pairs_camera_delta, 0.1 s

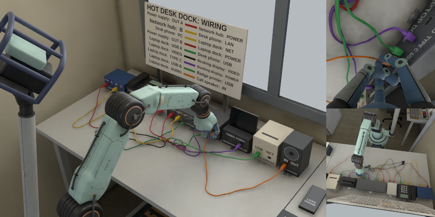R 195 118 1775, 24 65 72, 61 -68 41, 14, tips 0 28 102, 7 0 146, -9 0 146. Base. Camera 1179, -7 -81 -58

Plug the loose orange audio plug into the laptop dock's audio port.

position x=+7 y=-5 z=+7 rotation rx=+0.4 ry=+0.1 rz=-0.4 grip=+17 thumb thumb_x=+0 thumb_y=+0 thumb_z=+0 index index_x=-3 index_y=+22 index_z=+2 middle middle_x=+4 middle_y=+21 middle_z=+1 | base forward=+0 left=+0 turn_left=+0.0
